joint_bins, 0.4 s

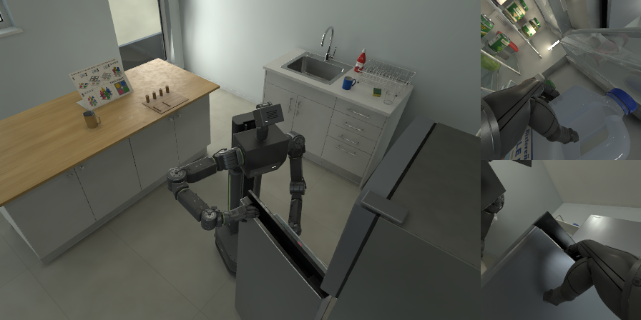R joints 124 81 -123 99 -2 64 93, 448 -261 1126, 12 72 -68, 11 67 73, 62, tips 12 2 104, 17 76 105, 3 77 105, -11 77 102, -23 78 91. L joints 17 4 -40 76 -15 11 123, 544 -110 847, 18 -98 13, -98 -18 0, 62, tips 13 -2 105, 16 -76 106, 2 -76 105, -12 -77 102, -24 -77 91. Torso joints 688. Base. Camera 1249 -734 2287, -67 34 -66, 42 90 4

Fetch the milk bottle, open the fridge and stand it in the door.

128 128 128 128 128 128 128 199 128 128 128 129 129 128 128 128 128 128 128 128 128 128 128 127 121 132 109 127 143 121 147 128 128 128 128 128 128 128 128 128 128 128 128 128 128 128 128 128 128 128
